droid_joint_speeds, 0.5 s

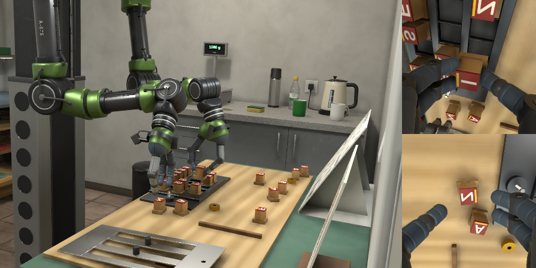R joints -12 -4 104 -39 -101 -92, 434 -211 87, -1 3 -100, -12 99 3, 48, tips 0 -33 145, 12 32 147, -12 33 147. L joints -29 6 94 -5 -72 -145, 473 -26 93, -22 -21 -95, 97 1 -22, 20, tips 0 19 145, 12 -18 146, -12 -18 146. Torso joints 766. Base. Camera 937 -1173 442, -37 91 -19, 92 39 5

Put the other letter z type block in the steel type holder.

[0.00, -0.01, -0.20, 0.03, 0.17, 0.14, 0.75, 0.000, 0.014, 0.000, 0.000, -0.018, 0.000, 0.000, -0.022, 0.000, 0.01, 0.00, -0.21, 0.06, 0.23, -0.10, 0.96, 0.000, 0.000, 0.000, 0.000, 0.000, 0.000, 0.000, 0.000, 0.000, 0.000, 0.000, 0.000, 0.000]
